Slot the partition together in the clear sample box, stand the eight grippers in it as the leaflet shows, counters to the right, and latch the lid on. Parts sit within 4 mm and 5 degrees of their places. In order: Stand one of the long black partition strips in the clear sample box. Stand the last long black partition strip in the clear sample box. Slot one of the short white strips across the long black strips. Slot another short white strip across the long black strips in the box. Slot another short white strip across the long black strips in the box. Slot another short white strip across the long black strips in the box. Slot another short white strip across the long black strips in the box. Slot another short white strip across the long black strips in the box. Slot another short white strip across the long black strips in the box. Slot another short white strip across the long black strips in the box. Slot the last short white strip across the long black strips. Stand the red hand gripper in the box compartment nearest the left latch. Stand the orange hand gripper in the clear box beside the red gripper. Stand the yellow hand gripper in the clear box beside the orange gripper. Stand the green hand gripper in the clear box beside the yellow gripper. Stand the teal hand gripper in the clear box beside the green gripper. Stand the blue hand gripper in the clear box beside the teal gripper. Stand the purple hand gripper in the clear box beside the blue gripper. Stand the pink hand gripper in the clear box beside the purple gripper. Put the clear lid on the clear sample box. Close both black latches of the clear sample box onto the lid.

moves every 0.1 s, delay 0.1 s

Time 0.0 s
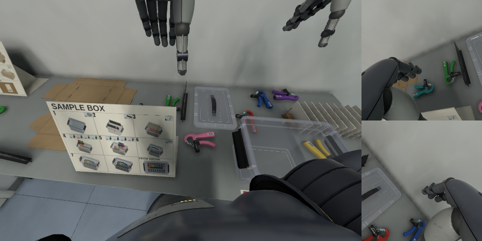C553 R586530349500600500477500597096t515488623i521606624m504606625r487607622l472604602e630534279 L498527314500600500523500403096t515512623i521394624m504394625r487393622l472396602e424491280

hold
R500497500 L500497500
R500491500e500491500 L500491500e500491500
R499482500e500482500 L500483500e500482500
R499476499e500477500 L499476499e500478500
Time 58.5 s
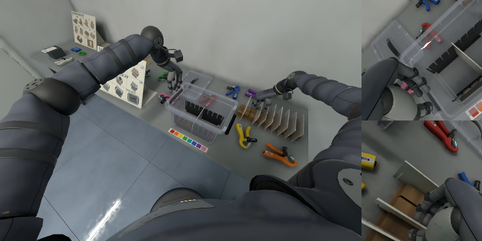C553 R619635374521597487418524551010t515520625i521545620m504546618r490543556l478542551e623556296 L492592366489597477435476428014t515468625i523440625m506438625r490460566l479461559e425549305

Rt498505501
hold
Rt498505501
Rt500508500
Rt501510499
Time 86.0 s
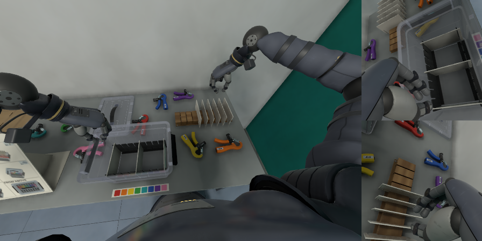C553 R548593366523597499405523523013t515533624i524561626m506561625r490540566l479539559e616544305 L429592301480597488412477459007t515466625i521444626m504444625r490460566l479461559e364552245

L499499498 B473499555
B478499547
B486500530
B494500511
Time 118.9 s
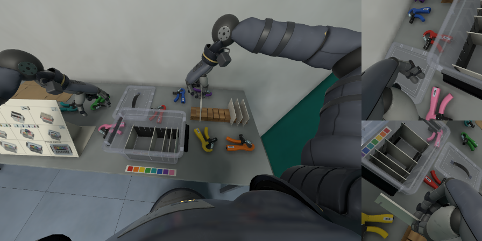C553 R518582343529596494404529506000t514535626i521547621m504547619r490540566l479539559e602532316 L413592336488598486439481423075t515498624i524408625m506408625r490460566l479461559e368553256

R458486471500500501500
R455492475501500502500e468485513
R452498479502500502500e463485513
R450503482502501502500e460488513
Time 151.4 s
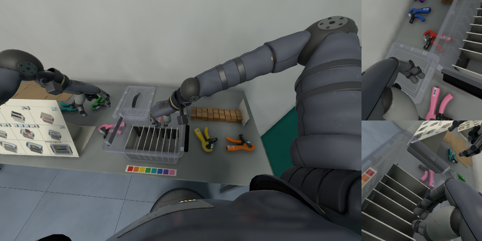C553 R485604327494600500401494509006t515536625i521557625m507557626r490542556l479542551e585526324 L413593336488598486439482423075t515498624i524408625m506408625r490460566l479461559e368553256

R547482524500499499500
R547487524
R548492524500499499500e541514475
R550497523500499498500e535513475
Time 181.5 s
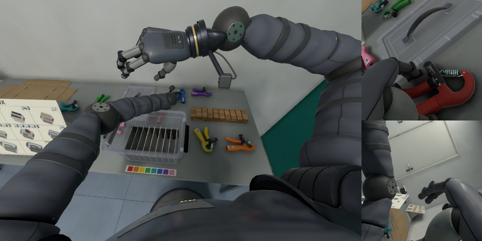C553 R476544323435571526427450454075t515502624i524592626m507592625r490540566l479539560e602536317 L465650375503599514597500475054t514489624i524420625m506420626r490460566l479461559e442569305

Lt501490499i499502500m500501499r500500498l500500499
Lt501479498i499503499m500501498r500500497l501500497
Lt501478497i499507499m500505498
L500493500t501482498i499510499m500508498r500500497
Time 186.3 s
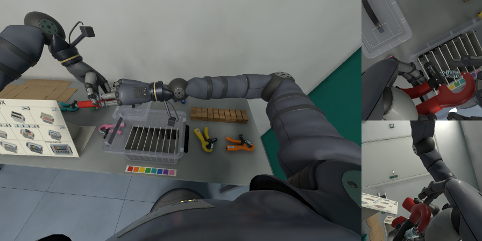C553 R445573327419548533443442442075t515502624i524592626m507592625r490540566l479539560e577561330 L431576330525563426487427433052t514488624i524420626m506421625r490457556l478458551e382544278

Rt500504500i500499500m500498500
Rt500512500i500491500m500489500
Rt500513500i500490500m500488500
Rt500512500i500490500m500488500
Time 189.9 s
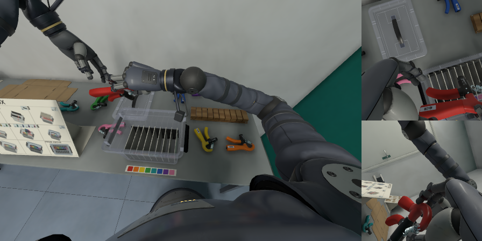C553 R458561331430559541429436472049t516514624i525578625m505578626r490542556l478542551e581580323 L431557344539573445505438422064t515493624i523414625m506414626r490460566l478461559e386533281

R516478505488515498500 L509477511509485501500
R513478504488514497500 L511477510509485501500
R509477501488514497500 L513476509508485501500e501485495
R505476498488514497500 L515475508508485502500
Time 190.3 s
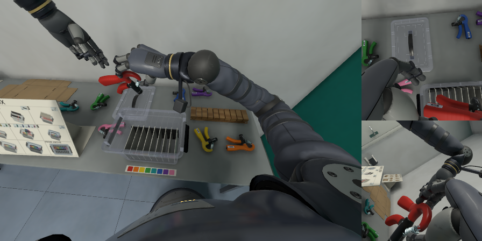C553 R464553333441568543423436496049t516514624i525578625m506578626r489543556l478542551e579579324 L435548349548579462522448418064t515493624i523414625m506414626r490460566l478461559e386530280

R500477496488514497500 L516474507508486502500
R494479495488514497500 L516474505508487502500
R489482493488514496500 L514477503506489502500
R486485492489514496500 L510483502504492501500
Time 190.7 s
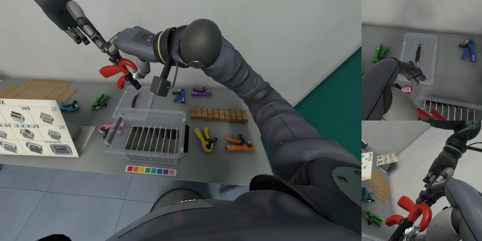C553 R464544332453579541423441525050t515514624i525578625m506578626r489543556l478542551e567569330 L442538353551584482541458419064t515493624i523414625m506414626r490460566l478461559e388523279

R484488491489514496500 L506490501502496501500
R483491491489514496500e463469504
R482495492489515496500e470464502
R482499493488515496500e477459499 Le499500499
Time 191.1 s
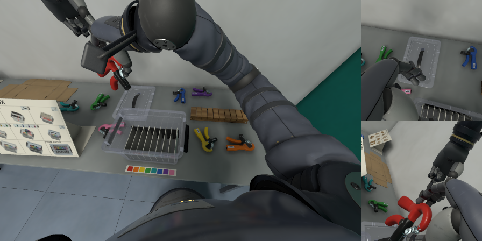C553 R457540328467588535427453550050t515514624i525578625m506578626r489543556l478542551e550556333 L444534353551585487546461420064t515493624i523414625m506414626r490460566l478461559e390519279

R483502493488514496500e481460497
R483505494489514497500e483463495
R484508495489514497500e483466493
R485511496489514496500e484470492
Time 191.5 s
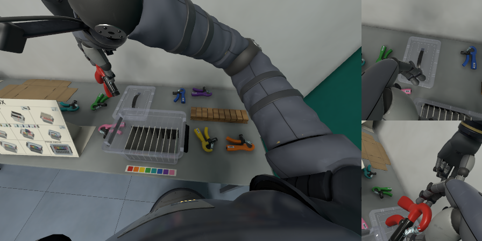C553 R450542325478595524439467572049t515514624i525578625m506578626r489543556l478542551e541539332 L444534353551585487545461420064t515493624i523414625m506414626r490460566l478461559e390520279

R487513497489514496500e485473491
R489514498489514496500e487474490
R491516498489514496500e488476490
R493517498489514496500e488480490
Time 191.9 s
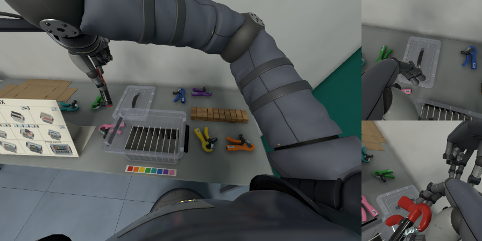C553 R445548323489599511455485588049t515514624i525578625m506578626r489543556l478542551e534527328 L444534353551585487545461420064t515493624i523414625m506414626r490460566l478461559e390519279

R494518499489514496500e488482490
R495519500489515496500e489483490
R495520500489515496500e489485490
R496522500489514496500e489487490
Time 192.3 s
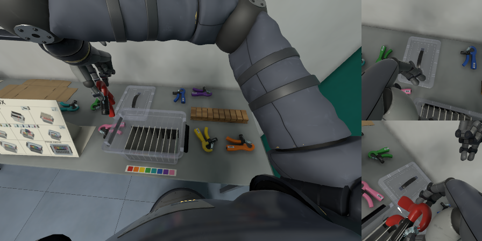C553 R442557322496600496475503597049t515514624i525578625m506578626r489543556l478542551e529519324 L444534353551585487545461420064t515493624i523414625m506414626r490460566l478461559e390519279

R497522501489514496500e488495493
R499523501489515496500e487506497
R499526501490514496500e488514500
R499527501491512496500e489517502
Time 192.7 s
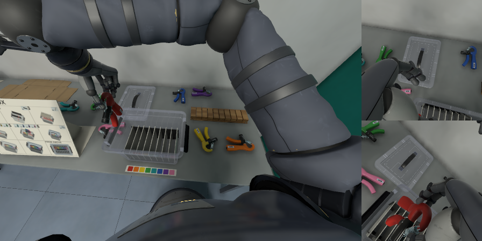C553 R441569322499597478500522597049t515514624i525578625m506578626r489543556l478542551e522519321 L444534353551585487545461420064t515493624i523414625m506414626r490460566l478461559e390519279

R500531501493509497500e492519504
R500537500e496522506
R501540500e498525507
R501540500i496486498m501483494
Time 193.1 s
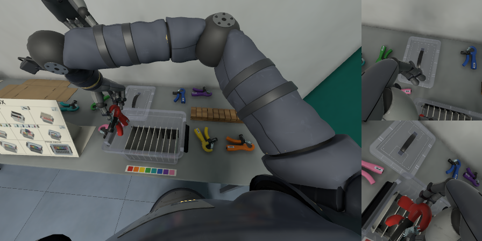C553 R441582322500596471509528595049t515514624i525578625m506578626r489543556l478542551e520526322 L444534353551585487545461420064t515493624i523414625m506414626r490460566l478461559e390519279

R501535500
R500526500e500525505
R500515500e501521504
R500506500
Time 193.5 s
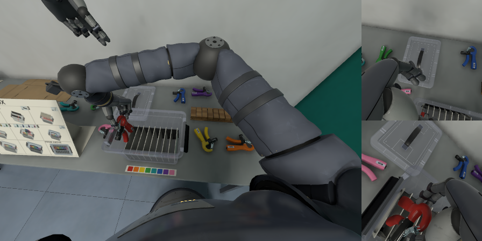C553 R441597322500596472508528596050t515514624i525578625m506578625r489543556l478542551e519538325 L444534353551585487545461420064t515493624i523414625m506414626r490460566l478461559e390519279

hold
hold
hold
R499500499501499498500 Lt500504500i500496500m500496500
R497501498501498495500 Lt500505500i500494500m500494500
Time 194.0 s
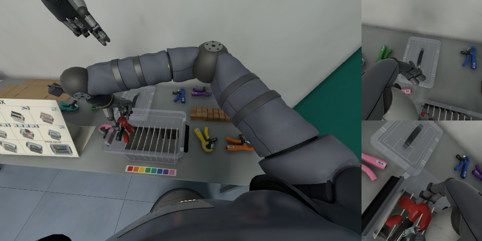C553 R441597322500596472508528596050t515514624i525578625m506578625r489543556l478542551e518538325 L444534353551585487545461420064t515493624i523414625m506414626r490460566l478461559e390519279

R496504498501498493500 Li500495500
R496507498501498494500
R498511499
R500515500e496513500
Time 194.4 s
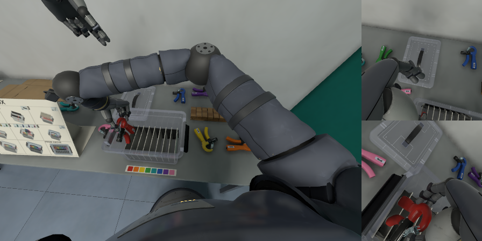C553 R440599321509596473508526596050t515514624i525578625m506578625r489543556l478542551e514539323 L444534353551585487545461420074t515497624i524408625m506408626r490460566l478461559e390519279

R501518501500500500500e500521502
R501519502e501520502
R500519503499500500500
R500520503e501518501 Le500501500
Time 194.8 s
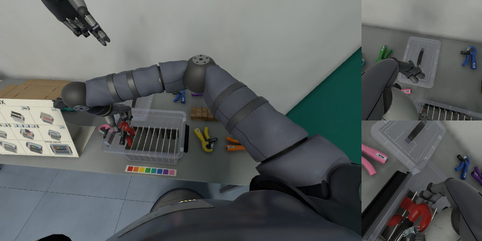C553 R440608322509596473507526596050t515514624i525578625m506578625r489543556l478542551e513548323 L444534353551585487545461420074t515498624i524408625m506408626r490460566l478461559e390520279

R501520503e500524500
R501518504499500500500 L501499500
R501516503
R501514502e500514499
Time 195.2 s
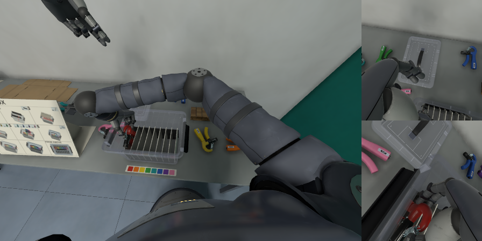C553 R440615323510595472507528596050t515514624i525578625m506578625r489543556l478542551e514555323 L444534353551585487545461420074t515498624i524408625m506408626r490460566l478461559e390520279

R500512501e502515499
R500510501e502513499
R500505501
hold
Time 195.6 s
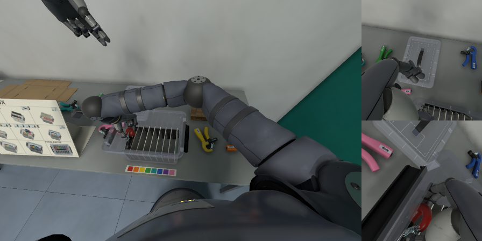C553 R440621324510595471507528596050t515514624i525578625m506578625r489543556l478542551e514561322 L444534353551585487545461420074t515498624i524408625m506408626r490460566l478461559e390519279

hold
R501501500t500523496i497490499m501487496
Rt500508499i499497500m501496499
Rt500499500i500501500m500501500
R500500500t500498500i500502500m500502500
Rt500497500i500503500m500503500
Rt500497500i500504500m500504500
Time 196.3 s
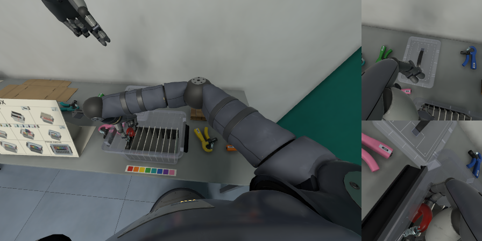C553 R440621324510595472507528596054t515511624i525579625m505580625r489543556l478542551e514561323 L444534353551585487545461420074t515498624i524408625m506408626r490460566l478461559e390520280

Rt500489500i499513500m500513500r500499502l500498504
Rt500491500i499511500m501511500r500498506l500499503
Rm501507500r500499504l501498506
Rt500499500i499501500
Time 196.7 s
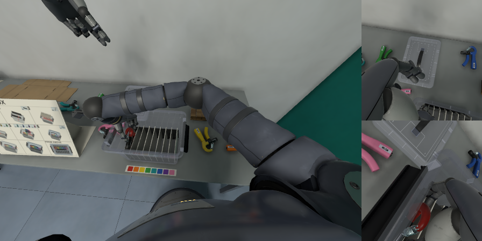C553 R440621324510595471507528596073t515503624i524590626m506590626r490542558l478540553e514561323 L444534353551585487545461420074t515498624i524408625m506408626r490460566l478461559e390519279

R500499500r501498503l500500503
R500491500r501498504l500500502
R500481500
R502470500r500500502l501500502
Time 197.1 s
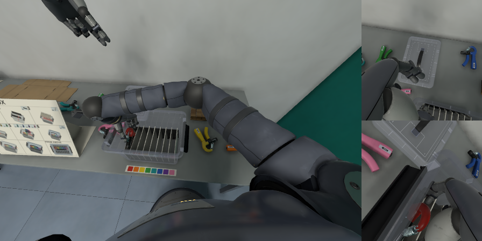C553 R440619324510595472507528596075t515502624i524592626m506592625r490539564l478540558e514559323 L444534353551585487545461420074t515498624i524408625m506408626r490460566l478461559e390519279

R505463499r500501502l501500502e506478505 L501500499501499500500
R512461500500498501500e513469509 L503502497503498500500
R520464501499495501500e521469511 L505504494505498501500
R529474502498489501500 L509507490509497502500
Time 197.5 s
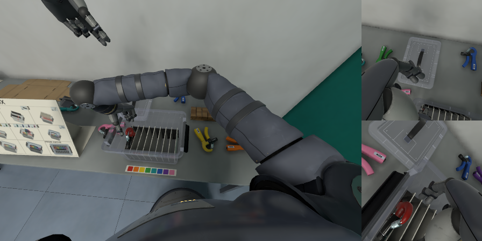C553 R444603324509596472505528596075t515502624i524592626m506592625r491540566l479539560e520547326 L445534353551586490547463420074t515498624i524408625m506408626r490460566l478461559e389520278

R534483503497484502500 L513511486512496502500
R535487503497482503500 L515513484514495502500e484503483
R534488503497481503500 L515513483515495502500
R532489503497481503500 L514513482516495503500
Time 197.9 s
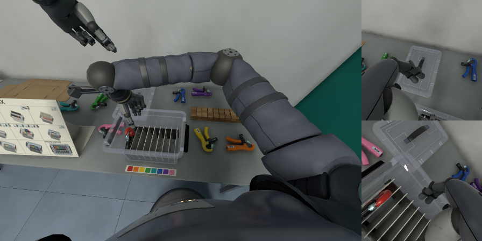C553 R458595325513595471481531593075t515502624i524592626m506592625r491540566l479539560e539545332 L450539347548587510553480418074t515498624i524408625m506408626r490460566l478461559e382522271

R531490503497481503500 L514514483515495503500
R530490503497482503500 L515514484514495502500
R530491503497482503500 L514514485512496502500
R529493502497481503500 L511510488509497502500
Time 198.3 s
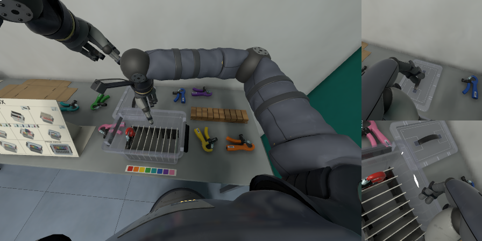C553 R472590327516594471455533583075t515502624i524592626m506592625r491540566l479539560e558546334 L456545341543584533560501420075t515498624i524408625m506408626r490460566l478461559e380523269

R528495501497481503500 L507506492506498501500
R528496501497482503500 L503503497
R528497500498482502500
R528499499498481502500 L500500500
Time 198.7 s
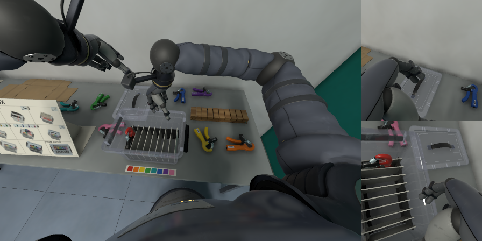C553 R483588327519594473434533568075t515502624i524592626m506592625r491540566l479539560e570548332 L459548338541582541562508422075t515498624i524408625m506408626r490460566l478461559e380524270

R527500499497481503500
R527501498497482503500
R527502498497482503500
R527504498497481503500
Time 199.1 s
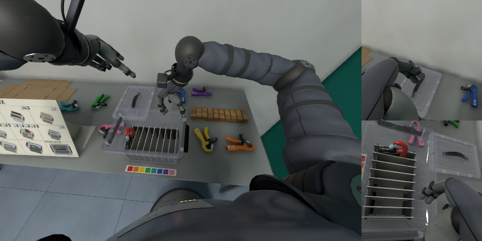C553 R495588327522594475417532546075t515502624i524592626m506592625r491540566l479539560e584552328 L459548338541582540561508421075t515498624i524408625m506408626r490460566l478461559e380524270

R526506497498481503500
R526507496498482503500
R526507496497482503500
R525508496497481503500
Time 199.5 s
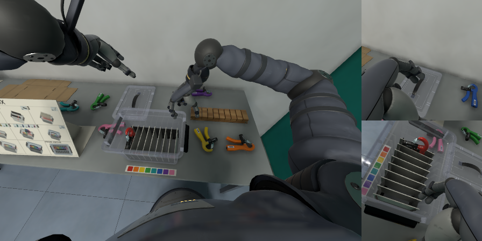C553 R507591326524595479406528520075t515502624i524592626m506592625r491540566l479539560e595556322 L459548338541582540561508421075t515498624i524408625m506408626r490460566l478461559e380524270

R525510495498481503500
R525511495498481503500
R524511495498481503500
R524511495498482503500
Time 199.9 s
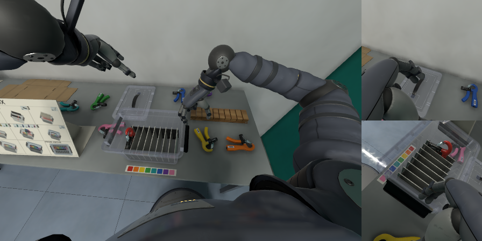C553 R519595323525595483404523487075t515502624i524592626m506592625r491540566l479539560e605560315 L459548338541582540561508421075t515498624i524408625m506408626r490460566l478461559e380524270

R524512495498482503500
R524513495498481503500
R525513496497481503500
R525513496497481503500
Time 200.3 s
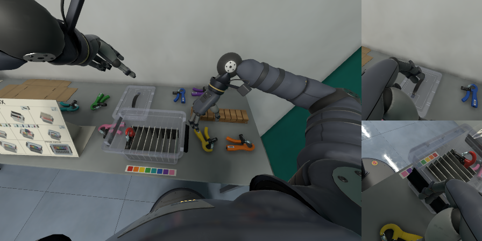C553 R528600321525596487409518464075t515502624i524592626m506592625r491540566l479539560e610562311 L459548338541582540561508421075t515498624i524408625m506408626r490460566l478461559e380524270

R525513496498481503500
R525514497498482503500
R526515497498482503500e508498491
R526515497498481503500e509495491
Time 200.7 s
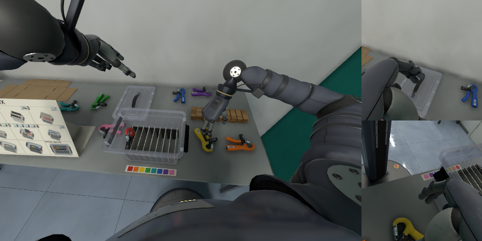C553 R540606320523597490422512439075t515502624i524592626m506592625r491540566l479539560e614564306 L459548338541582540561508421075t515498624i524408625m506408626r490460566l478461559e380524270

R526515498499481503500e507498492
R527517499499481503500e506502492
R528518500498481503500e506502492
R528518500498481503500e505501493
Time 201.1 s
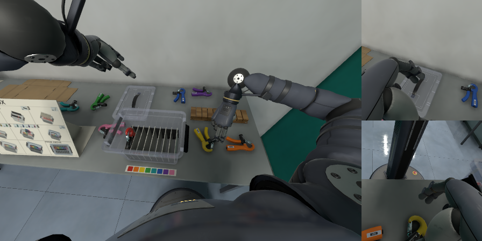C553 R553614319520598494445507417075t515502624i524592626m506592625r491540566l479539560e618563301 L459548338541582540561508421075t515498624i524408625m506408626r490460566l478461559e380524270

R529520501498482503500
R530521502498482502500
R531522502499481502500
R531522503499482503500
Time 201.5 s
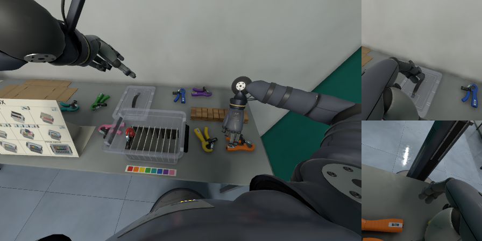C553 R565623320517598497470502405075t515502624i524592626m506592625r491540566l479539560e621564298 L459548338541582540561508421075t515498624i524408625m506408626r490460566l478461559e380524270

R529520502499484503500
R522516502499487502500
R514510501499492500500
R506504501500496500500
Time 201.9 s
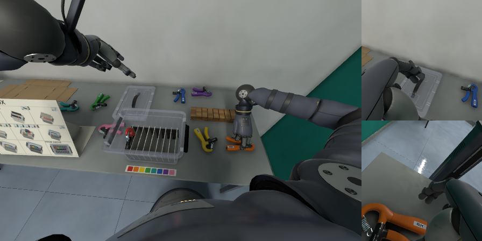C553 R577631321514599498491499400075t515502624i524592626m506592625r491540566l479539560e622564295 L459548338541582540561508422075t515498624i524408625m506408626r490460566l478461559e380524270

R502501500
hold
hold
R500508500
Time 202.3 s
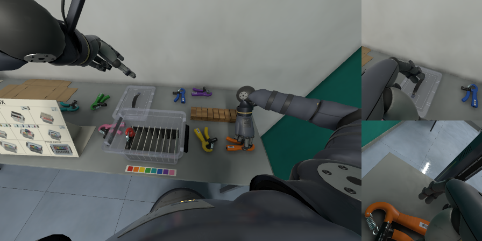C553 R578632321514599499493500400075t515502624i524592626m506592625r491540566l479539560e622564295 L459548338541582540561508422075t515498624i524408625m506408626r490460566l478461559e380524270

R500518500
R501524501
R501526501
R501525500
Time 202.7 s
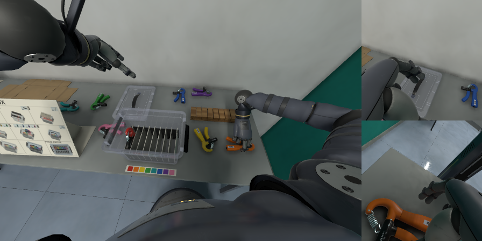C553 R578640321514599498493499400075t515502624i524592626m506592625r491540566l479539560e621568296 L459548338541582540561508422075t515498624i524408625m506408626r490460566l478461559e380524270

R500521500
R500516500
R500511499
R500506499
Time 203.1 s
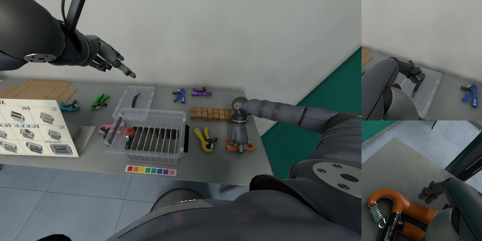C553 R578648321514599499493500400075t515502624i524592626m506592625r491540566l479539560e619570297 L459548338541582540561508422075t515498624i524408625m506408626r490460566l478461559e380524270

hold
hold
Rt500504500i500497500m500496500
Rt500512500i500489500m500488500
Rt500512500
